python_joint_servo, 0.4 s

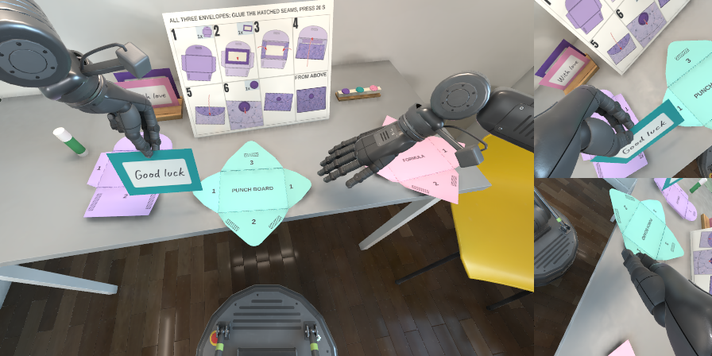R joints 92 64 -87 110 107 -70 -50, 426 -237 60, 0 -17 -99, -2 99 -17, 30, tips 56 103 75, 27 144 97, 5 154 102, -18 145 97, -40 123 85. L joints -14 142 22 123 112 -44 53, 418 225 168, -31 -2 -95, -95 3 31, 0, tips 16 -41 124, 24 -53 125, 6 -51 123, -10 -43 56, -22 -41 51. Torso joints 186. Base. Head 0 49. Camera 147 -1 494, 53 0 -85, 0 -100 0
right.servo_j([1.614, 1.115, -1.515, 1.913, 1.865, -1.221, -0.864])
right.gripper.move(0.030)
right.move_thumb(0.056, 0.103, 0.075)
right.move_index(0.027, 0.144, 0.097)
right.move_middle(0.005, 0.154, 0.102)
right.move_ring(-0.018, 0.145, 0.097)
right.move_little(-0.040, 0.123, 0.085)
left.servo_j([-0.242, 2.486, 0.385, 2.150, 1.953, -0.771, 0.921])
left.gripper.move(0.000)
left.move_thumb(0.016, -0.041, 0.124)
left.move_index(0.024, -0.053, 0.125)
left.move_middle(0.006, -0.051, 0.123)
left.move_ring(-0.010, -0.043, 0.056)
left.move_little(-0.022, -0.041, 0.051)
torso.move(0.186)
base.move(0.000, 0.000, 0.000)
head.move(-0.001, 0.851)

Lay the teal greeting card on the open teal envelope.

right.servo_j([1.614, 1.117, -1.515, 1.913, 1.866, -1.221, -0.866])
right.move_thumb(0.056, 0.104, 0.075)
right.move_middle(0.005, 0.153, 0.102)
left.servo_j([-0.064, 2.075, 0.249, 2.167, 2.011, -0.864, 0.676])
left.move_thumb(0.016, -0.050, 0.121)
left.move_index(0.023, -0.050, 0.124)
left.move_middle(0.006, -0.047, 0.121)
left.move_little(-0.021, -0.041, 0.052)
